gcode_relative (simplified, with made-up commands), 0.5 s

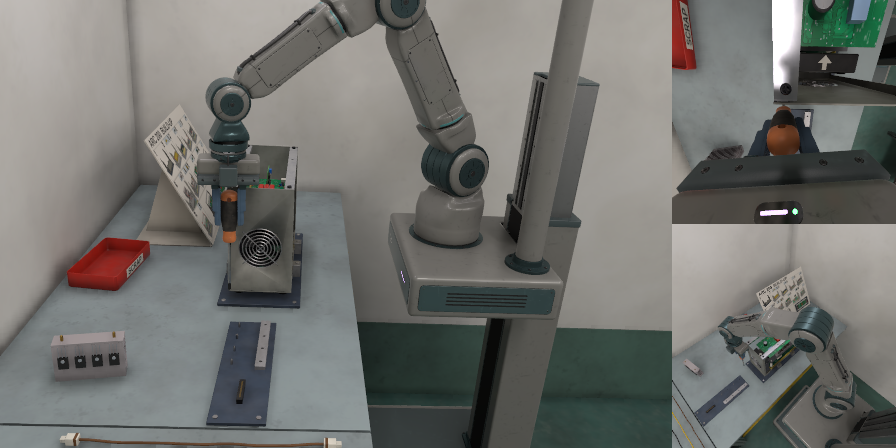R 522 171 204, 0 0 -100, -100 -10 0, 31. Base. Camera 388 1250 639, -6 -92 -38, -100 4 6

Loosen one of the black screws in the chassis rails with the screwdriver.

G91 G1 X-4.5 Y-4.6 Z1.3 A-0.3 B0.4 C-4.5 S22.0
